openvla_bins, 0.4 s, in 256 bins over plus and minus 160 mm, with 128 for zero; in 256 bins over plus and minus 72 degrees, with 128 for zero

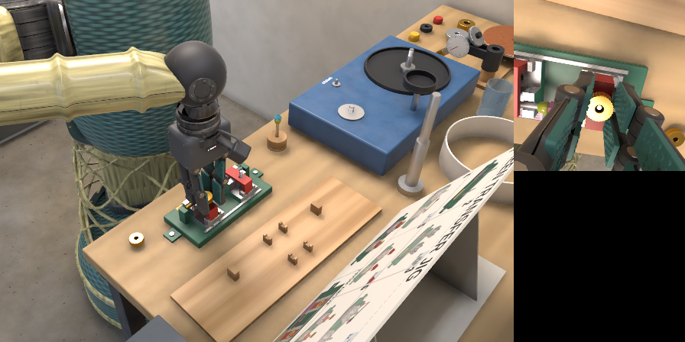R -85 37 871, -1 73 69, -75 45 -48, 20. Camera 697, 1 -73 -68

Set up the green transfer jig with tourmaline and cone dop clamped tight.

128 128 128 127 187 184 25
